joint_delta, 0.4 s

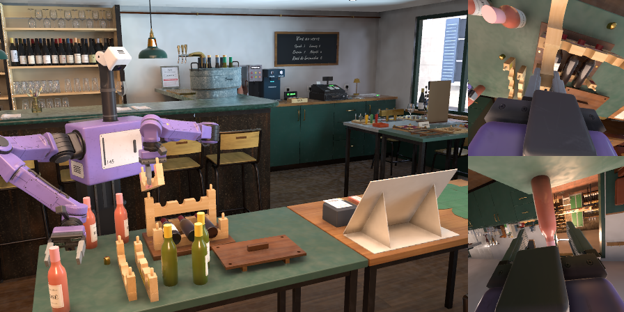R joints 127 67 17 121 -19 86 102, 527 -460 925, 73 -56 -38, 61 79 0, 80. L joints 92 15 102 101 -40 -126 -69, 402 -36 1056, -1 -2 -100, 34 94 -2, 24. Torso joints 759. Base. Camera 1741 -942 1507, -69 69 -22, 71 70 -2

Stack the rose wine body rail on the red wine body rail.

R486495504494494502511500 L450444538345487312100476 T505 B500500500
